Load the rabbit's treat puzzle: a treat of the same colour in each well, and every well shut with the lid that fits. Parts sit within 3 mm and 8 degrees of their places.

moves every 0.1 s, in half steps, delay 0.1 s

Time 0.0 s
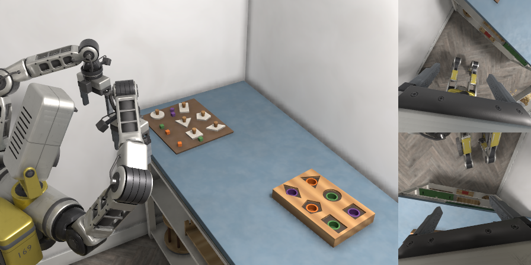C535 R448725543500600500421500561110e458695476 L412726608500600500579500439110e344690595

hold
R500494500 L500494500
R500480500e500482500 L500480500e500482500
R500464500e500464500 L500464500e500464500
R500454500e500456500 L500454500e500456500
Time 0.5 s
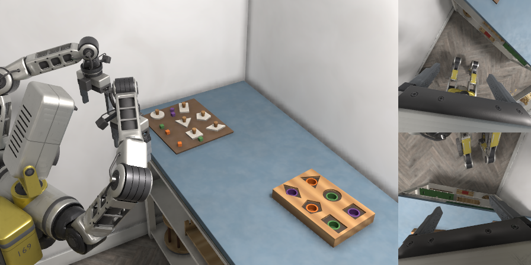C535 R448720543500600500421500561110e458691476 L412721608500600500579500439110e344686595

R500452500e498456501 L500452500e502458499
R500456500e498458501 L500456500e502460499
R500464500e500462498 L500464500e500460500
R500478500e505468497 L500478500e495466503
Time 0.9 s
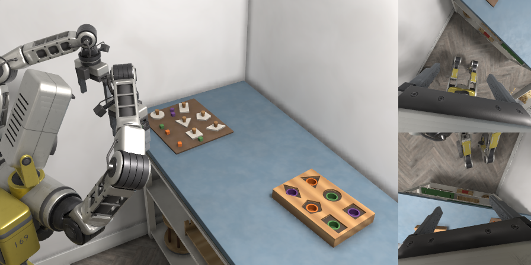C535 R448711543500600500421500561110e457681476 L412712608500600500579500439110e344677594

R500494500
hold
hold
hold
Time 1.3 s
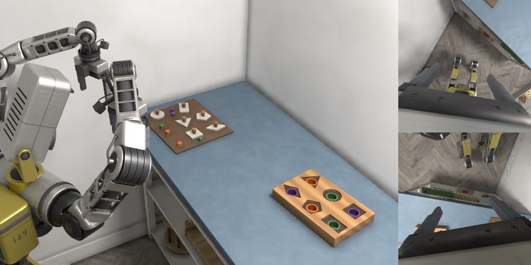C535 R448710543500600500421500561110e458680476 L412711608500600500579500439110e344675595

hold
B503500501
B511500505
B522500511
B533501517
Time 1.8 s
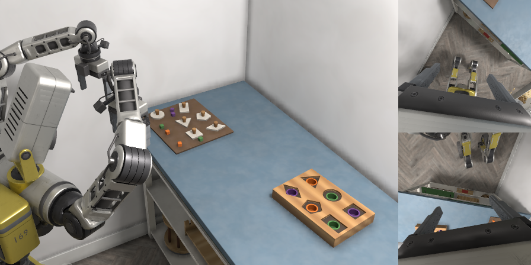C535 R449710545500600500420500561110e459680478 L412710609500600500580500439110e344675596

B544501521
B552501525
B558501528
B562502531
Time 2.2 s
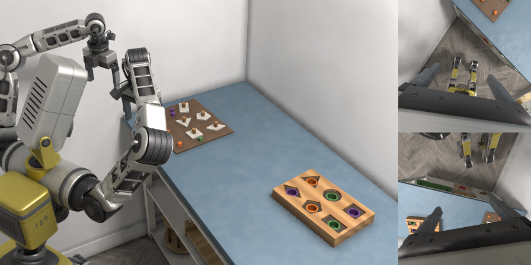C535 R460710568500600500416500555110e477680506 L418711630500600500584500445110e352675614

R500500502 B565502532
B564502532
B562502530
B557501528
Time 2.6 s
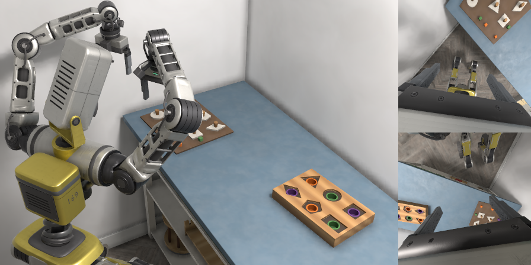C535 R471710600500600500411500546110e493680540 L423711658500600500589500454110e359675635

L498500500 B551501525
B542501521
B533501516
B522500511
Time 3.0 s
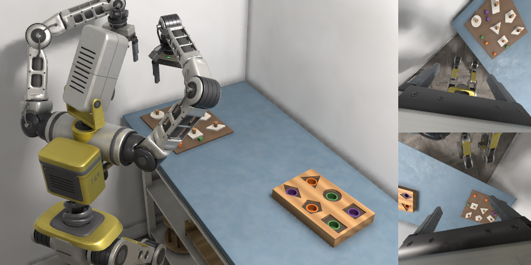C535 R477710625500600500408500540110e503680564 L425711679500600500592500460110e362675650

B510500505
L501498496
hold
hold
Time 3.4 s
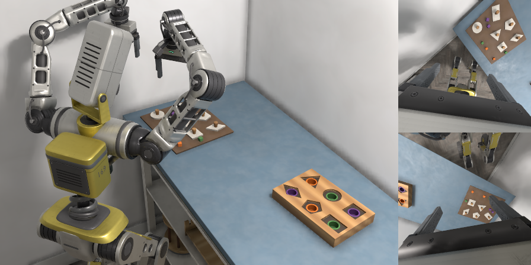C535 R477710630500600500408500538110e504680567 L426711683500600500592500462110e363675652

hold
hold
hold
R500518508500498500492 L486500490e481502503
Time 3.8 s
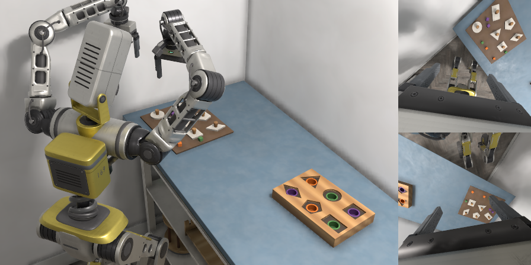C535 R477710629500600500408500538110e504680567 L426711682500600500592500461110e363675652

R500538516500496500475 L469500482e459504508
R499562527500490500500 L450500471e435508511
R500578533500484500481 L436500461e423508503
R501588537500480500500e535526542 L427500455
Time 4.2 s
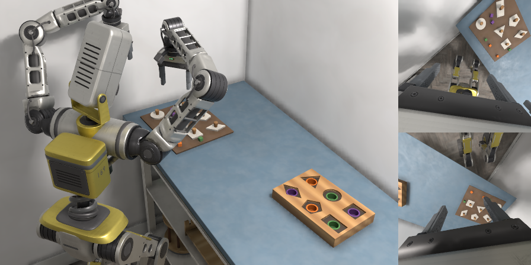C535 R477723635500600500405500532066e507682571 L416711676500600500592500461110e350676654

R500592539500478500482e537530549 L425498454e419516496
R500594541500476500500e534534552 L429498455
R498592541500476500481e530536553 L434500461e435522498
R498592539502478500500e524534551 L450500469
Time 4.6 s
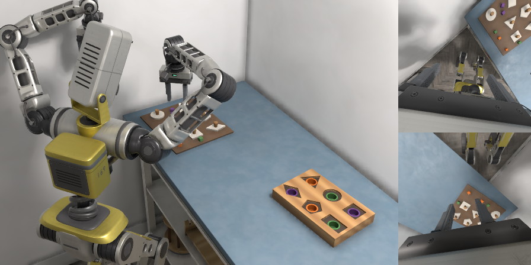C535 R477743644500600499401500514029e515689582 L400711666500600501592500461110e333680652

R500592539502478500497e526540554 L468500481
R501594535500476500500e522542553 L486500490
R500596533500478500500e512536549
R499596527502478500500
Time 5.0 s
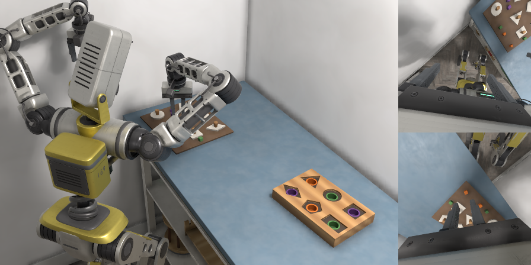C535 R477761651500600499400500499026e518695591 L396711664500600500592500461110e329682651

R500596523502478500500
R500588516500482500500
R500574508500488500500
R501552504
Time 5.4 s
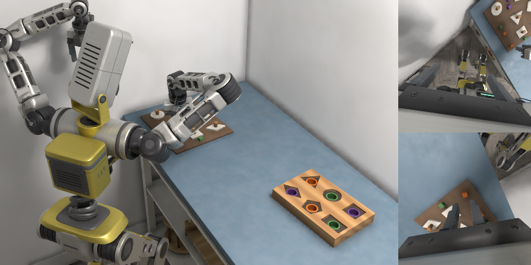C535 R477783655500600499401500484026e519703602 L396711664500600500592500461110e329682651

R501536502
R500526500
R500520500
R500510500
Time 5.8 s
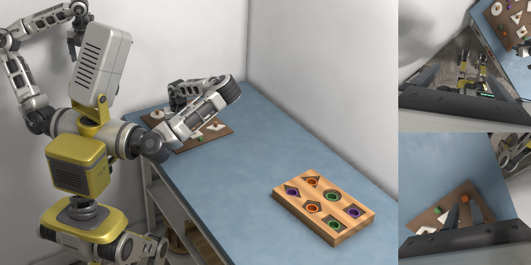C535 R477789655500600500401500483026e520705604 L396711664500600500592500461110e329682651

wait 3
R500500500
hold
hold
R500512500500498500500
R498524500500496500500
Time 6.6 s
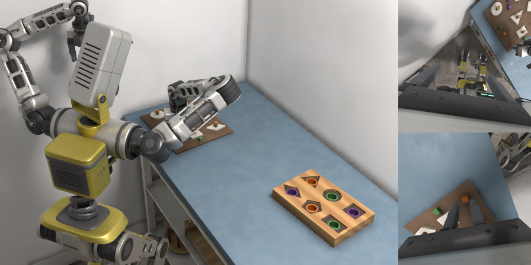C535 R477790655500600500401500483026e520706605 L396711664500600500592500461110e329682651

R498528500
R498526500500498500500
R500522500
R500518500e504514507
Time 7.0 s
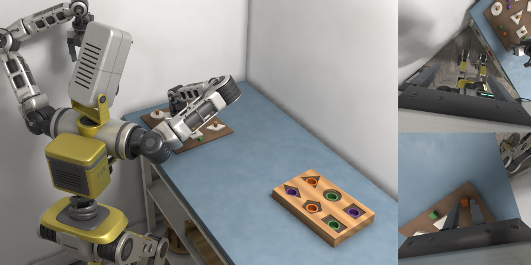C535 R477796655500600500402500481026e519708608 L396711664500600500592500461110e329682651

R500512500
hold
hold
R500498500500500500489
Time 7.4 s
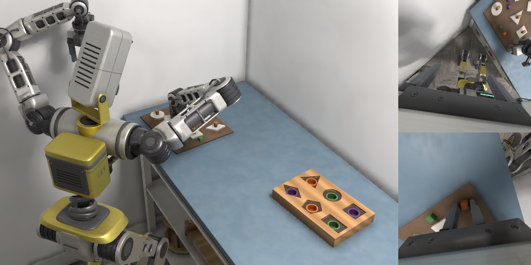C535 R477798655500600500402500481026e520710608 L396711664500600500592500461110e329681651

hold
R500500500
hold
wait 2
R500478500
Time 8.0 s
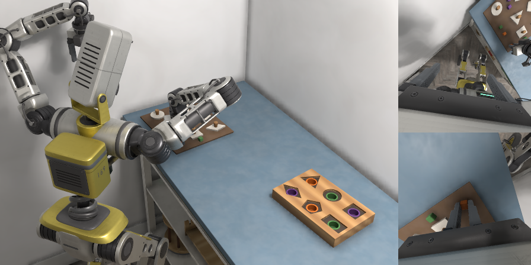C535 R477798655500600500402500481016e520709608 L396711664500600500592500461110e329681651

R505454497
R524434487500502500500
R545428476500506500500
R560442466500518500500
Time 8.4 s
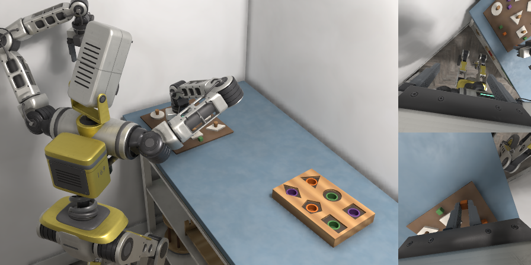C535 R482785653500600500401500483017e523705598 L396711664500600500592500461110e329681651

R568466461500530500500
R565484465498536500500
R555494471498538500500
R550498473500538500500e519526451
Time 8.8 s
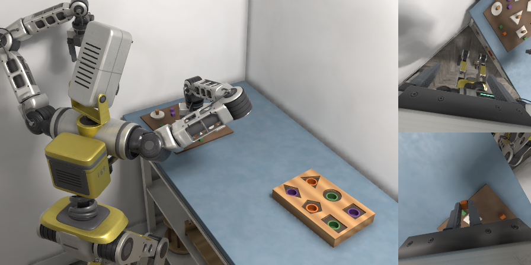C535 R496780645500600500400500509017e528707583 L396711664500600500592500461110e329682651

R551500472500538500500
R552500472498538500500
R552500474499538498500
R550500473500538498500
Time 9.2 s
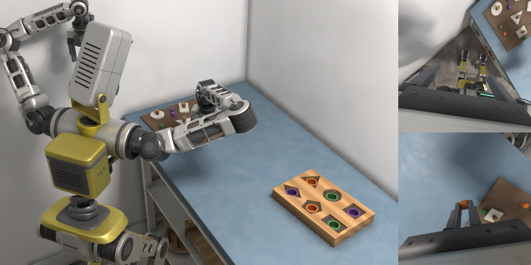C535 R506780640500600500406500533017e530712574 L396711664500600500592500461110e329681651

R551500472500538500500
R551500472500538500500
R552500474500538500500
R550500473498538500500
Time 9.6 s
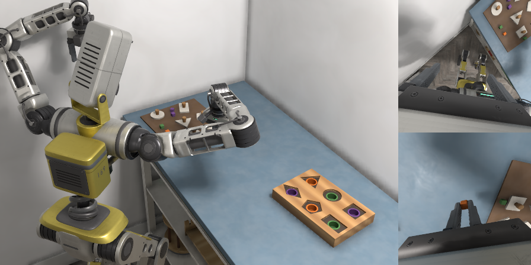C535 R517780634500600500419499559017e532719564 L396711664500600500592500461110e329681651

R551500472498538500500
R551500472500538498500
R551500472500538498500
R551500472498538500500
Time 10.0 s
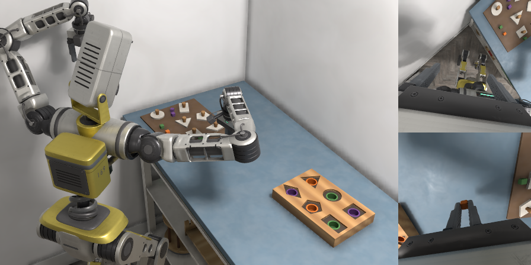C535 R529780627500600501443500582017e533729554 L396711664500600500592500461110e329681651

R550500473498538500500
R550500473500536500500
R552500472500536500500
R552500472500538500500
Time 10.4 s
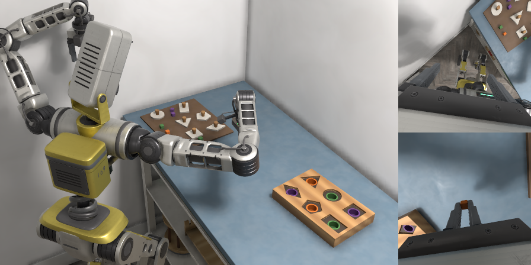C535 R539780621499600500465499594017e532736551 L396711664500600500592500461110e329681651

R550500473498538500500
R550500473499538498500
R551500472500538498500
R551500472500538500500
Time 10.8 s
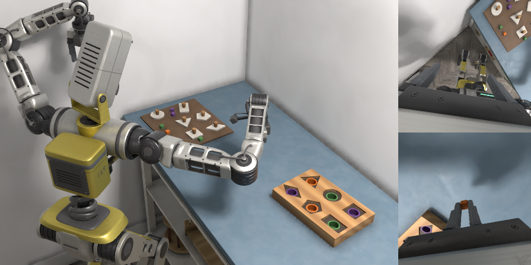C535 R552780615500600500497500600017e531745548 L396711664500600500592500461110e329681651

R550500473500538500500
R550500473500538500500
R552500472498538500500
R552500472498536500500
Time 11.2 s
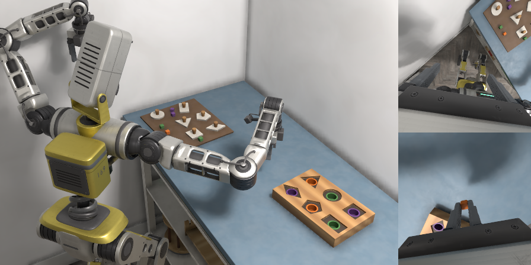C535 R561780609499600500523500597017e531747547 L396711664500600500592500461110e329681651

R551500472499536498500
R550500473500538498500
R550500473500538500500
R550500473500538500500
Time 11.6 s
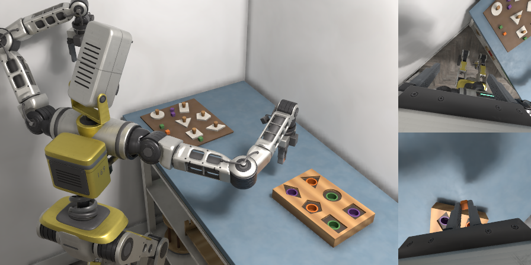C535 R573780603500600500550500587017e531746548 L396711664500600500592500461110e329681651

R551500472500538498500
R553502470499538498500
R557504469498536500500
R567510465500530500500
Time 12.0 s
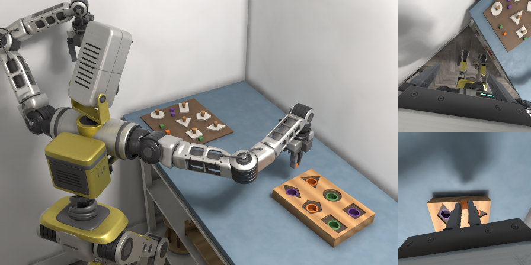C535 R586781596499600500575501567017e532739550 L396711664500600500592500461110e329681651

R569514464500524500500e508452535
R552518472500514498500
R528522486
R512524495
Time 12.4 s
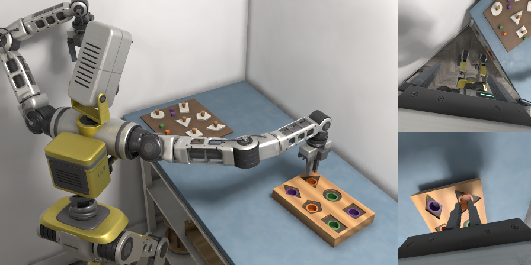C535 R596784590500600500582500557017e533732555 L396711664500600500592500461110e329681651

R502522499
R500514500
hold
hold
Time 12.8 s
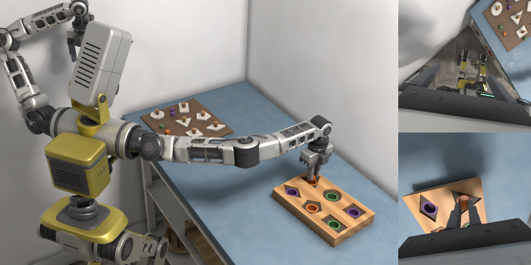C535 R597788590500600500582500557017e533732556 L396711664500600500592500461110e329681651

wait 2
R500506500
R500512498
R499518498
R498520500
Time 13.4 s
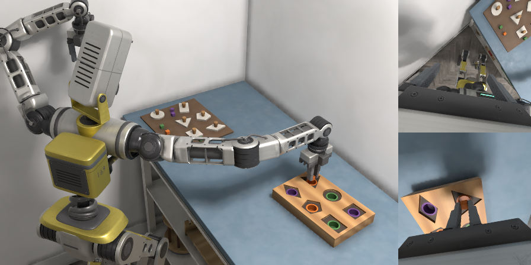C535 R597789589500600500582500558017e533733555 L396711664500600500592500461110e329681651

R500516500
R500510500500498500504
R500504500
R500502500500500500500
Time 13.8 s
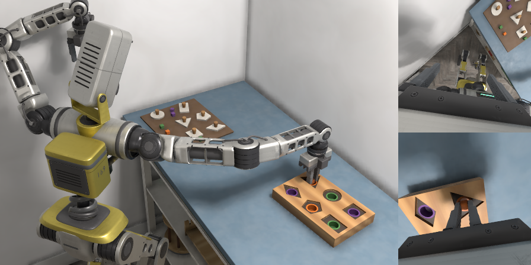C535 R597792589500600500581500558021e533734555 L396711664500600500592500461110e329681651

hold
hold
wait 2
R500478500
R497456503
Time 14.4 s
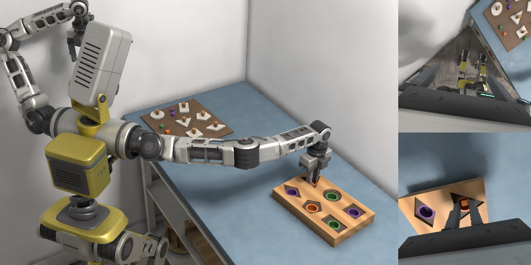C535 R597792589500600500581500558021e534734555 L396711664500600500592500461110e329681651

R474444520
R449446539
R431464551496500499500
R419484558494500499505
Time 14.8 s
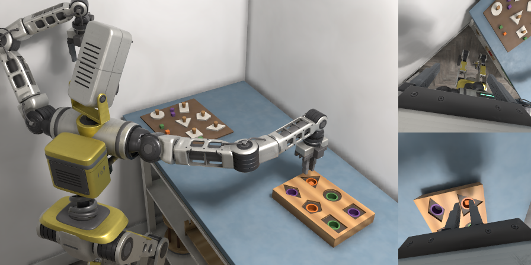C535 R592782594500600500581499558021e533734552 L396711664500600500592500461110e329681651

R416494563495500497500
R413498565495500497500
R413502565493502496500
R413502565493502496500
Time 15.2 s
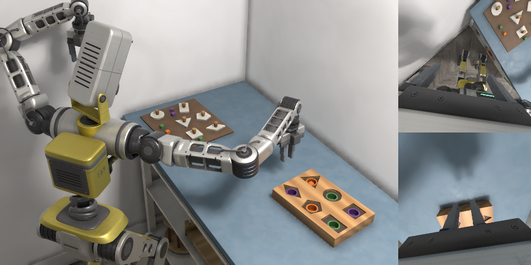C535 R571779609504600495581500558026e532735551 L396711664500600500592500461110e329681651

R414502563494500499500e503458528
R414502563494500499500
R413502565495500497500
R413502567495500497500
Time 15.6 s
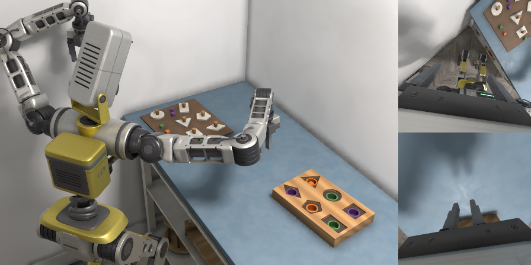C535 R555779621507599490582500558026e533727556 L396711664500600500592500462110e329682651

R413502567494500499500
R413502565494500499500e488446580
R413500565495500497500e483452584
R411502566495502497500e477458591
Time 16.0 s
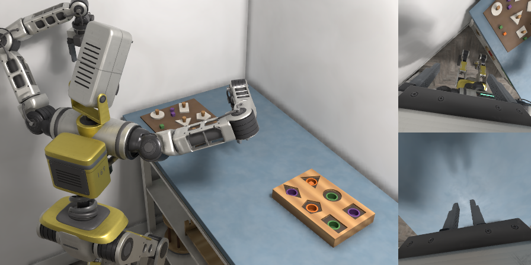C535 R534779637511598485582500558026e530711576 L396711664500600500592500461110e329681651

R411502566495502497500e470464594
R413502565495500497500e464470594
R415502565495500497500e460476595
R416508563494500499500
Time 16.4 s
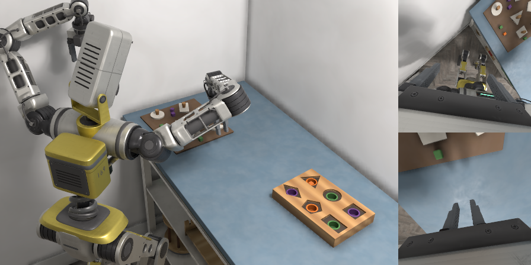C535 R515779651514597480582499557026e522704597 L396711664500600500592500461110e329681651

R424518557496500499500e462506583
R436526548498500500500e488544565
R461530531e504554542
R484530515e507540520
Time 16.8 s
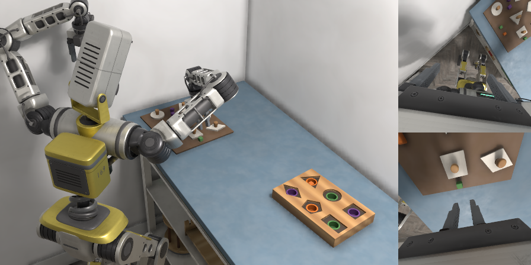C535 R499784662516596477582500557026e518710612 L396711664500600500592500462110e329682651

R495526505e506524510
R498522500e503512505
R500514500e501506502
Re502504500
